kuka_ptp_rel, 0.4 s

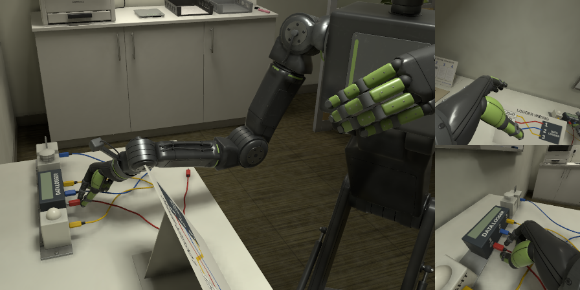R joints 15 15 25 82 -35 -73 107, 456 -595 49, 51 -30 -81, -50 -87 0, 7, tips 15 33 125, 15 64 126, 6 45 64, -10 43 56, -22 41 51. L joints 64 22 -15 105 62 -89 56, 527 72 492, 4 -76 -65, -98 9 -17, 96, tips 15 12 123, 21 -106 124, 4 -106 125, -13 -107 122, -28 -104 102. Torso joints 445. Base. Camera 1119 249 719, -75 -49 -45, -56 83 2

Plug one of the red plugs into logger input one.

R: PTP_REL {A1 1.87, A2 -0.15, A3 0.13, A4 -1.81, A5 -1.09, A6 -3.56, A7 -0.34}
R: GRIP(9.4)
R: SET_index({index_x 0.0, index_y -2.3, index_z 0.1})
R: SET_middle({middle_x 0.0, middle_y -1.8, middle_z 7.1})
R: SET_ring({ring_x 0.1, ring_y -1.8, ring_z 7.6})
R: SET_little({little_x 0.2, little_y -1.4, little_z 4.6})
